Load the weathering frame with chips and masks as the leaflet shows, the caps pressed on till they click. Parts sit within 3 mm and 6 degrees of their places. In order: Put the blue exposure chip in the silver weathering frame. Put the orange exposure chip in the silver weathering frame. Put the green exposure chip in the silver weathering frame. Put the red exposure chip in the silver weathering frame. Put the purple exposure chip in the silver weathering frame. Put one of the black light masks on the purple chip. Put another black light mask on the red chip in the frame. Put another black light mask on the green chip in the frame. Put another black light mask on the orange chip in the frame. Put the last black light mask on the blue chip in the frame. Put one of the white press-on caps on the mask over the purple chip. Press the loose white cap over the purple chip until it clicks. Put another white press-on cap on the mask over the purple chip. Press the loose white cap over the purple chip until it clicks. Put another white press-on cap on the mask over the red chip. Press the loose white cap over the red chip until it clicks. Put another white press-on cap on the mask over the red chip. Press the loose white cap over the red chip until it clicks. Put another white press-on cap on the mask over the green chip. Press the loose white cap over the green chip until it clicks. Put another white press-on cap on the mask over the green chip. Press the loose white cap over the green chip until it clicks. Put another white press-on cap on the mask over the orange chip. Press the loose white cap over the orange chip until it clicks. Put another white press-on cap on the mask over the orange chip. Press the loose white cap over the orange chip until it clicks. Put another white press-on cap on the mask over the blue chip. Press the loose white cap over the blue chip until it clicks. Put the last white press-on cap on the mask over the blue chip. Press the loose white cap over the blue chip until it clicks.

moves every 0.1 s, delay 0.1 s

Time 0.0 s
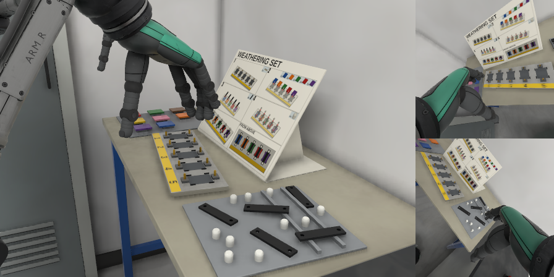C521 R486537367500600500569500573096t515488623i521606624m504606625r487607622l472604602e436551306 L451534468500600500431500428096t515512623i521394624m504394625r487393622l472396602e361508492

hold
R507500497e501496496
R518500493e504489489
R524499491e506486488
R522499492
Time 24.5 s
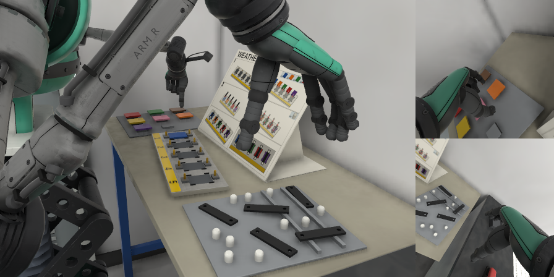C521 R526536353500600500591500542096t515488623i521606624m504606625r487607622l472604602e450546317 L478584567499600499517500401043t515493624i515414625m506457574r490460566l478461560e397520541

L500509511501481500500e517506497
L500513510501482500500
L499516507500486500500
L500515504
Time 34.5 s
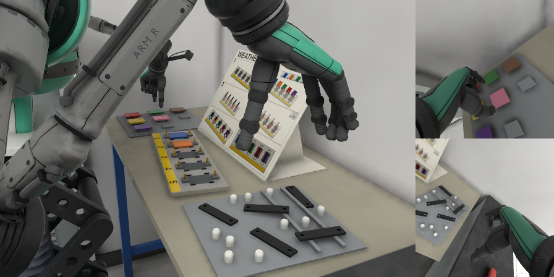C521 R526536353500600500591500542096t515488623i521606624m504606625r487607622l472604602e450546317 L456583566499600500542500409043t515493624i515414626m506457574r490460566l479461560e386506544

L488517531500499499500
L493521518500499500500
L497518507e507500501
L500511501e506499501
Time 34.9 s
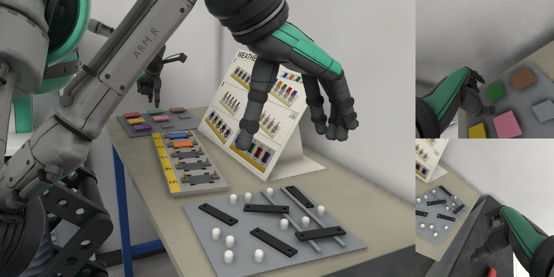C521 R526536353500600500591500542096t515488623i521606624m504606625r487607622l472604602e450546317 L450589580500600499545500410043t515493624i515414626m506457574r490460566l479461560e384506543

L501505500e502500500
hold
hold
hold
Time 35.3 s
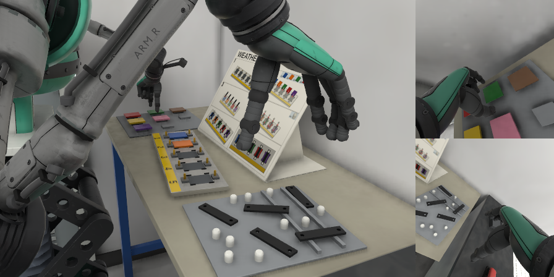C521 R526536353500600500591500542096t515488623i521606624m504606625r487607622l472604602e450546317 L450592580500600500545500411043t515493624i515414626m506457574r490460566l479461560e385506544

L500500500
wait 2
L500506502500501500500t500495500i500504500
L499511504500503499500t500490500i500510500
L499512504t500489500i500510500
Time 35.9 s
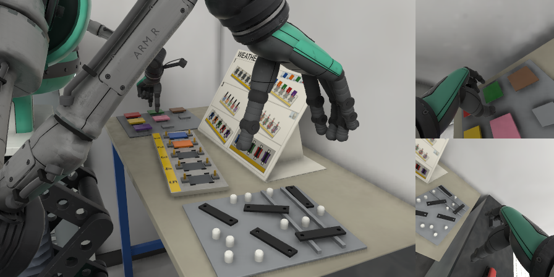C521 R526536352500600500591500542096t515488623i521606624m504606625r487607622l472604602e450546317 L450594581500600500544500410039t515490625i515416626m506457574r490460566l479461560e386507544

L499509502t500490500i500511500
L500506500t500491500i500506500
L500502500t500503500i500502500
Lt501498499i501507498r500500499l500500499
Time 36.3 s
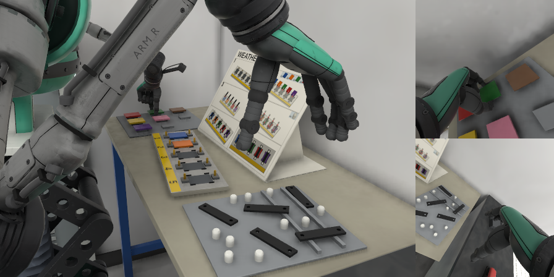C521 R526536353500600500591500542096t515488623i521606624m504606625r487607622l472604602e450546317 L450597582500600500542500409025t514481625i514425626m506457574r490460566l479461560e386508544

Lt501492498i502513497m500500497r500500497l500500498
Lt501486497i502514497l501500497
Lt501485498m500500497r500500497
Lt501485498i501513498m500500497r500500497l501499497
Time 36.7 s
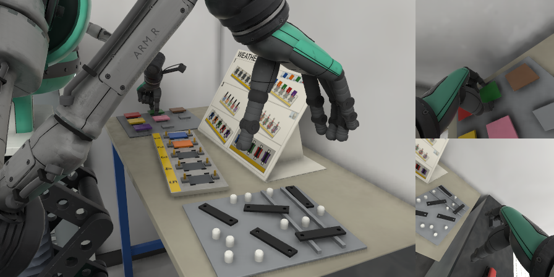C521 R526536353500600500591500542096t515488623i521606624m504606625r487607622l472604602e450546317 L450597582500600500542500409025t515482624i515428625m506457571r490460564l479461557e386508544

Lm500500497r500500497
Li501514497m500500497r500500497l500500498
L500493500500501500500i502515497m500500497r500500497l500500498
L500480500500502500500
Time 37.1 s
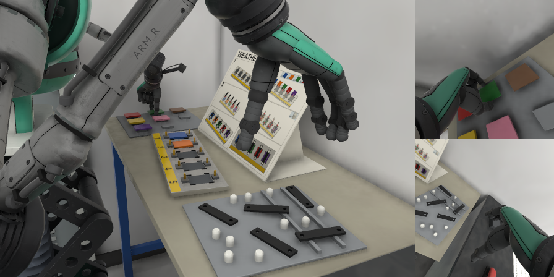C521 R526537353500600500591500542096t515488623i521606624m504606625r487607622l472604602e450546317 L450596582500600500542500409024t515481624i515428625m506456567r490460560l479461554e386507544

L501471498500506500500t501486497m500500497r500499497l500499498
L502471494500513500500
L504477488500518501500
L506484484500519500500m500499498r499499499l500499499
